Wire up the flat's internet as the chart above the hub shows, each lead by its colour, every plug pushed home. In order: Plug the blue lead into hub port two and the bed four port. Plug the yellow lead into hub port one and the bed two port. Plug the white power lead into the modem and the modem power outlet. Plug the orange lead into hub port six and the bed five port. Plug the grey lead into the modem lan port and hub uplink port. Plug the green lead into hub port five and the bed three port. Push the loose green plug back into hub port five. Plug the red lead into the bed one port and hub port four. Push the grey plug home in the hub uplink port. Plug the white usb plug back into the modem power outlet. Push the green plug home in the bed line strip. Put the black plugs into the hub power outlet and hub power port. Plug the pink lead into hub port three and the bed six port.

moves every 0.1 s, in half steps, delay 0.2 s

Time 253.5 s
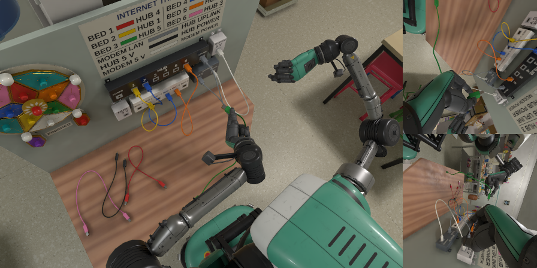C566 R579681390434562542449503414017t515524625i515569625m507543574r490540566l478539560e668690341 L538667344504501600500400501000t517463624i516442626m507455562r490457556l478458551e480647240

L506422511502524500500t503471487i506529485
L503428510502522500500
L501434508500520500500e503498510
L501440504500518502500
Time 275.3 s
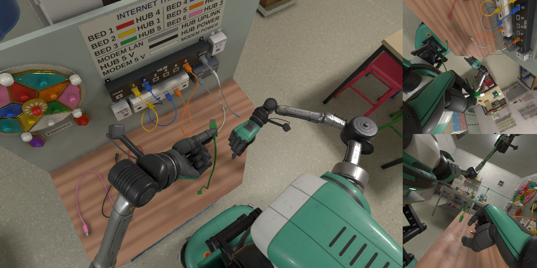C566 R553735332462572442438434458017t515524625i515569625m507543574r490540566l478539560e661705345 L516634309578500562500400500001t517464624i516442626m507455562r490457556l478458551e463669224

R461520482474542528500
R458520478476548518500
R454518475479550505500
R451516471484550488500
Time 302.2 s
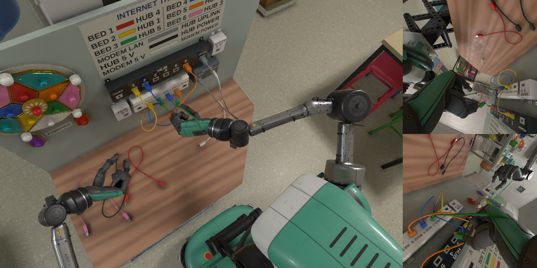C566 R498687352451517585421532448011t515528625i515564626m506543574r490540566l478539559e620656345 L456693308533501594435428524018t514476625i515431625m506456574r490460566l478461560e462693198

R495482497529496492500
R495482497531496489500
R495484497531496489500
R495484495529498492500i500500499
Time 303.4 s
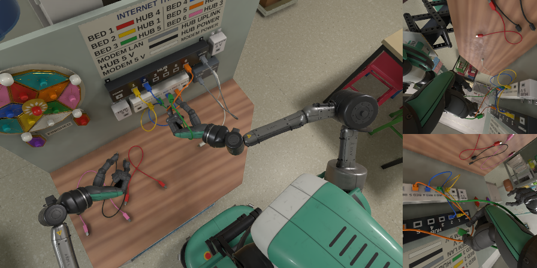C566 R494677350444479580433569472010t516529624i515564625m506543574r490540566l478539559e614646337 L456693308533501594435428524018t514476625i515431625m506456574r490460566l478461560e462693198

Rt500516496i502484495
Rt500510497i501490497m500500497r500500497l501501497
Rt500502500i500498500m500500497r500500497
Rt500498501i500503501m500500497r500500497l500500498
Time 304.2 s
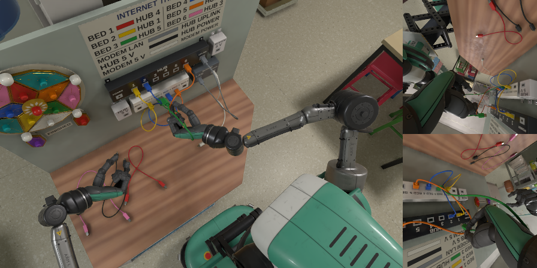C566 R494677350444478580433569472000t516538623i516556624m506544568r490540561l479540555e614646337 L456693308533501594435428524018t514476625i515431625m506456574r490460566l478461560e462693198

Ri499507501m500501502r500500502
hold
Ri500501500
Ri500499500m500500501r500501501
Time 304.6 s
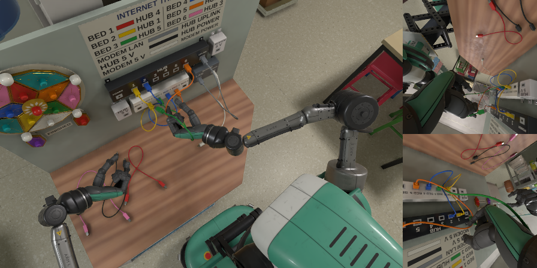C566 R494677350444478580433569472012t515529625i514570626m506543573r490539565l479539559e614646337 L456693308533501594435428524018t514476625i515431625m506456574r490460566l478461560e462693198

Ri500498499
Ri500497499
Ri500497499
Ri500497500
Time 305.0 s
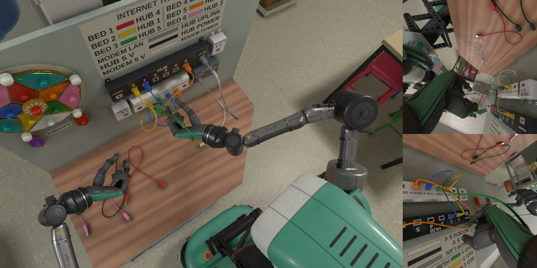C566 R494677350444478580433569472012t515529625i515569626m506543574r490540566l479539560e614646337 L456693308533501594435428524018t514476625i515431625m506456574r490460566l478461560e462693198

Ri500497500
hold
Ri500498499
hold
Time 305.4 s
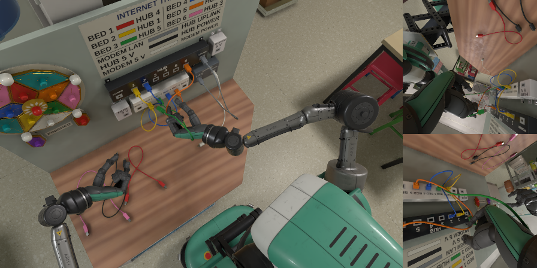C566 R494677350444478580433569472010t515529625i515565626m506543574r490540566l479539560e614646337 L456693308533501594435428524018t514476625i515431625m506456574r490460566l478461560e462693198

hold
hold
hold
hold
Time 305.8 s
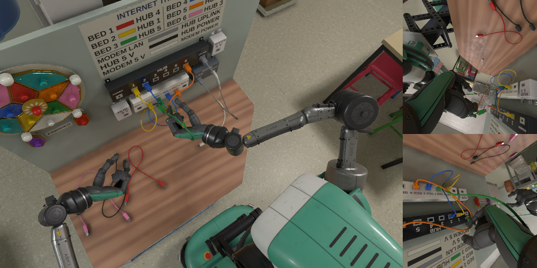C566 R494677350444478580433569472010t515529625i515564625m506543574r490540566l479539560e614646337 L456693308533501594435428524018t514476625i515431625m506456574r490460566l478461560e462693198

Ri499500501 L506498511497492492500
Ri499501501 L510496525491482483500
L513496532488472474500
L513496532485466468500
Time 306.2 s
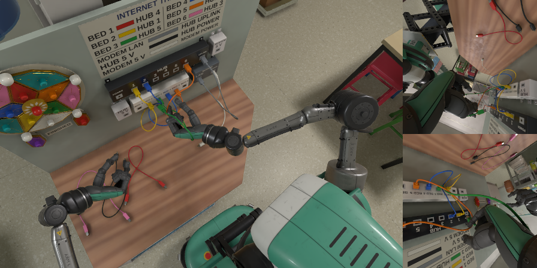C566 R494677350444478580433569472010t515529625i515564625m506543574r490540566l479539560e614646337 L456693310530502595432431523018t514476625i515431625m506456574r490460566l478461560e462693198

L513496532484464462500
L513494532486464458500
L515494530488464457500
L514494528487466455500
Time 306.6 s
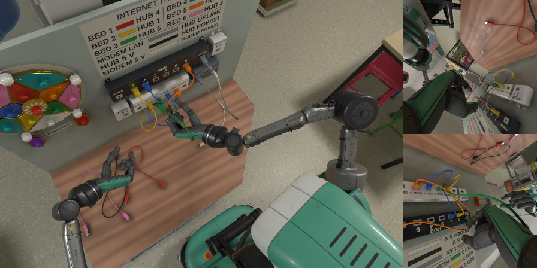C566 R494677350444478580433569472010t515529625i515565626m506543574r490540566l479539560e614646337 L458693317507508599413452510018t514476625i515431625m506456574r490460566l478461560e462693198

L514494528489468453500
L516494528491470453500
L516494526491472451500
Ri500500499 L516494524493474451500
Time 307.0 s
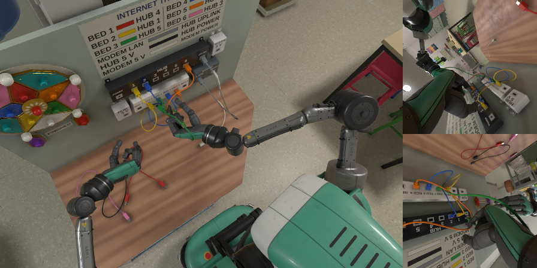C566 R494677350444478580433569472010t515529625i515565626m506543574r490540566l479539560e614646337 L460692324487518598402483490018t514476625i515431625m506456574r490460566l478461560e462694197

L516494524495476450500
L517494522494476448500
L517492520494478446500
L517492520496480448500e496492503
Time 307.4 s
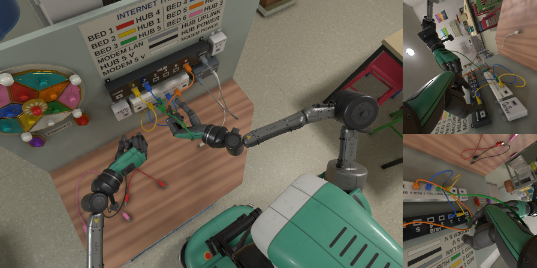C566 R494677350444478580433569472010t515529625i515564625m506543574r490540566l479539560e614646337 L463691329478530593406517472018t514476625i515431625m506456574r490460566l478461560e462694198

L517492520498482448500
Ri499501501 L517490518500482447500
L517492516502482445500
L516490514502484445500
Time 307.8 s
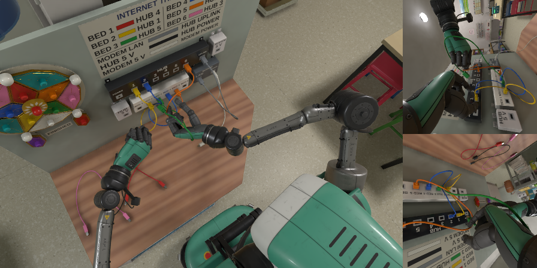C566 R494677350444478580433569472010t515529625i515564625m506543574r490540566l479539560e614646337 L466690333478541589424550458018t514476625i515431625m506456574r490460566l478461560e461693199

L516492514504486445500
Ri500499500 L516490514506488445500
L516492512506488445500
L516490512506490445500
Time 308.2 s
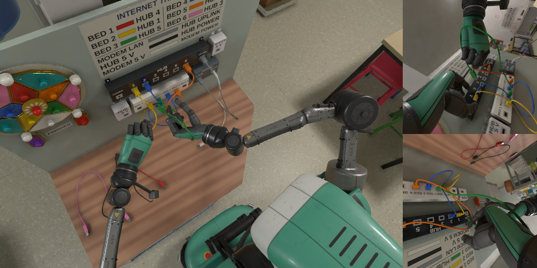C566 R494677350444478580433569472010t515529625i515566626m506543574r490540566l479539560e614646337 L470689336486546587455576453018t514476625i515431625m506456574r490460566l478461560e461694201

L516488510508490444500
L513488508510490446500
Ri500500499 L511490506512492446500
L511490504514494445500e500536514
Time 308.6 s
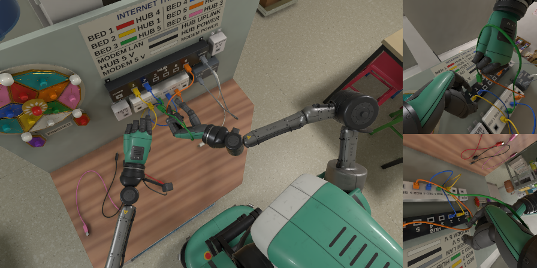C566 R494677350444478580433569472010t515529625i515565626m506543574r490540566l479539560e614646337 L473687339498546589493589454018t514476625i515431625m506456574r490460566l478461560e460701203

L511490504516494445500
L513490504516494445500
L510494502515496449500
L510494502514498457500
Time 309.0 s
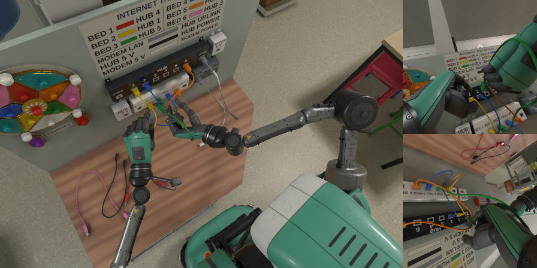C566 R494677350444478580433569472010t515529625i515564625m506543574r490540566l479539560e614646337 L476685340510534593530588464018t514476625i515431625m506456574r490460566l478461560e460709207

L513492508512498470500
L516492514507498481500
Ri499501501 L512494510502500490500
hold
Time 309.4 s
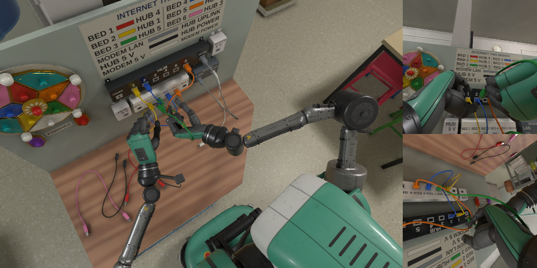C566 R494677350444478580433569472010t515529625i515564625m506543574r490540566l479539560e614646337 L478683341516522596554579473018t514476625i515431625m506456574r490460566l478461560e461716212

hold
L502500498
Ri500499500
hold
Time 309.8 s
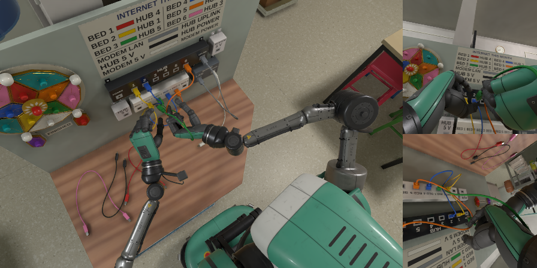C566 R494677350444478580433569472010t515529625i515566626m506543574r490540566l479539560e614646337 L479682342517521596557578473018t514476625i515431625m506456574r490460566l478461560e461716212

hold
hold
Ri500500499
hold
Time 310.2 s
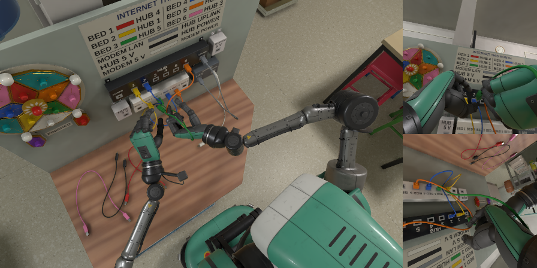C566 R494677350444478580433569472010t515529625i515565626m506543574r490540566l479539560e614646337 L480683342517521596557578473018t514476625i515431625m506456574r490460566l478461560e461716212

hold
hold
hold
L510496511500500502500t501497500i500501500e498496514
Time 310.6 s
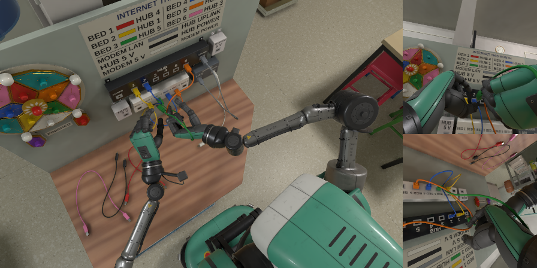C566 R494677350444478580433569472010t515529625i515564625m506543574r490540566l479539560e614646337 L480683342517521596557578473018t514476625i515431625m506456574r490460566l478461560e461716212

L517494522499500504500t501490498i501508498m500500499r500500499l500500499
L520494523499502506500t501497500i500502500m500501500r499500500l501500500
Ri499500501 L517496518t500494499i500506499r500500499l501500499
L509496509498500500500t501488497i502512497m500500497r500499498l500500498
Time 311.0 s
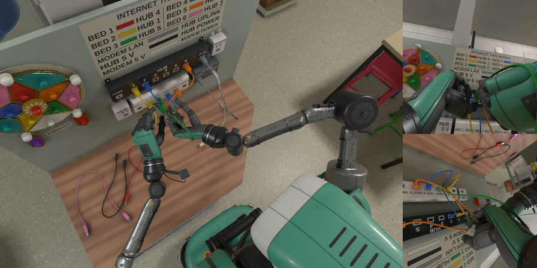C566 R494677350444478580433569473010t515529625i515564625m506543574r490540566l479539560e614646337 L482682345517522596555579473010t515471624i516435625m506456574r490460566l478461559e461716217

L504498501t500498500i500502500m500500501r500500501l500500501
Lt500503501i499497501l500500501
Ri500501500 Lt501492498i501508498m500500501r499500500l501500500
Lt502480493i503520493m500500497r500500497l500500497
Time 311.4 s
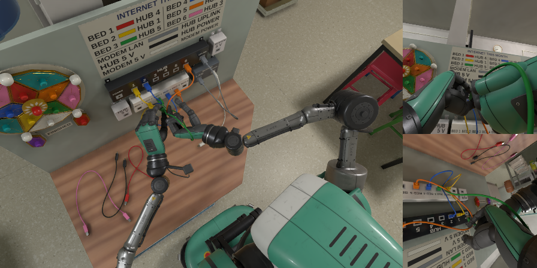C566 R494677350444478580433569472010t515529625i515564626m506543574r490540566l479539560e614646337 L483682347517523596554579472005t515467623i516438625m506457573r490460565l479461559e461716219

Lt503473489i505526489l501500497
Li504525488m500500497r500500497
Ri499501499 Li505525489m500500497r500500497l501499498
Lm500500497l500500498
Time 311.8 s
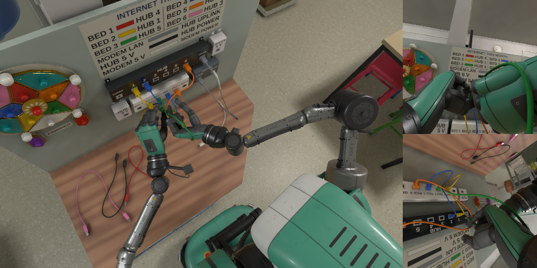C566 R494677350444478580433569472010t515529625i515565626m506543574r490540566l479539560e614646337 L483682347517523596555579472002t515465623i516440624m506457571r490460563l479461557e461716219

Lm500500497r500500497l500500498
Lt503474489i505526488m500500497r500499497l500500498
hold
Rt500497500i499504501 Lm500500497r500499498l500499498
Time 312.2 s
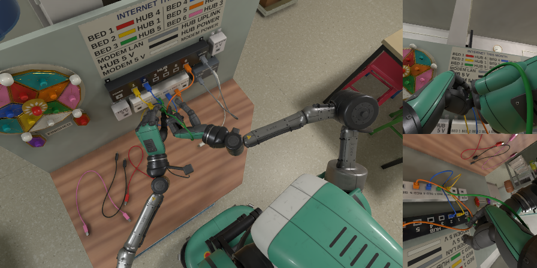C566 R494677350444478580433569472010t515529625i515565625m506543574r490540566l479539560e614646337 L483682347517523596554579472002t515465623i516440624m507457568r490460560l479460554e461716219

R506500501t500495500i499506501
R513500506i499506500
R520498513i500505500 Lm500499498r500499498l500499499
R524498515496500501500
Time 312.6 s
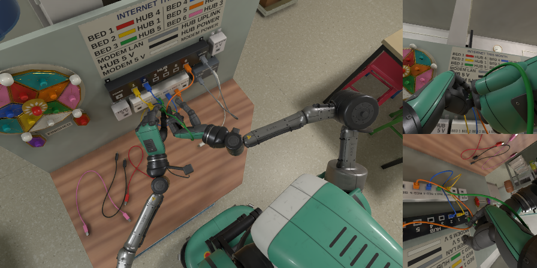C566 R495677350444478580433569472015t515526625i514568626m506543574r490540566l479539560e615646337 L483682347517523596554579472001t514465623i516440624m507457565r490459558l478459552e461716219

R527498516484502502500
R527498516470506504500i500499500 Lm500499499r499498499
R529498516464506505500i500497500
R528498514463506508500
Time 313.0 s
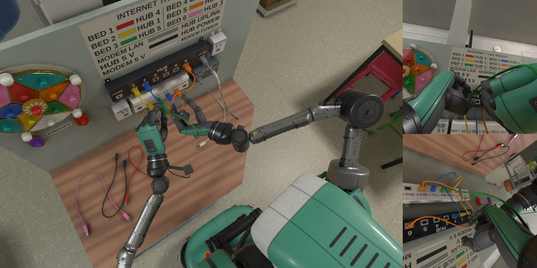C566 R500677354445483582432566468018t515524625i515572626m506543574r490540566l479539560e621648339 L484682347517523596554579472002t514465623i516440624m507456563r490458556l478458551e461716218

R528500514463506508500
R528500512462508506500
R527496508463506508500
R529498506461506508500e535510503
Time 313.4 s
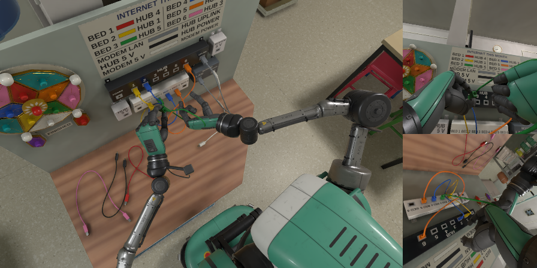C566 R506679358450503587427553456017t515524625i515570626m507543574r490540566l479539560e628650341 L484681347517523596554579472002t515465623i516440624m507455562r489457556l478458551e461716219

R527502508460506506500e533510503
R526504508462508506500e529512504
R526504508462508506500e529516506
R527504506462506506500
